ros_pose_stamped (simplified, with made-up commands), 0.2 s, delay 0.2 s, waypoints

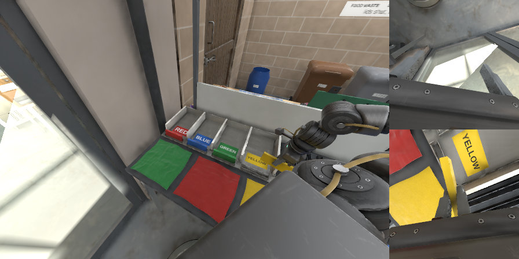R 209 -535 132, 19 6 -98, 29 -96 0, 11. L 355 436 335, 0 0 -100, 0 100 0, 110. Base. Head -32 43. Camera 121 -44 643, 62 -38 -68, -52 -85 0
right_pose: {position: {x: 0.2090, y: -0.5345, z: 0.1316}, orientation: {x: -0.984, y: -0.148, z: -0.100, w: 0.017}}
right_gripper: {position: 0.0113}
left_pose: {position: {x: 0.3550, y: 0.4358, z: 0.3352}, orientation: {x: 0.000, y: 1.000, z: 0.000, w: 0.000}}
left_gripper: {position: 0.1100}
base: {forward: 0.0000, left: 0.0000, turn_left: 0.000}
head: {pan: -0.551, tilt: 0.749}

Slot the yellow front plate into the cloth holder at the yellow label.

right_pose: {position: {x: 0.2557, y: -0.4971, z: 0.1024}, orientation: {x: -0.970, y: -0.219, z: -0.099, w: 0.024}}
right_gripper: {position: 0.0003}
left_pose: {position: {x: 0.3549, y: 0.4359, z: 0.3351}, orientation: {x: 0.000, y: 1.000, z: 0.000, w: 0.000}}
head: {pan: -0.549, tilt: 0.749}
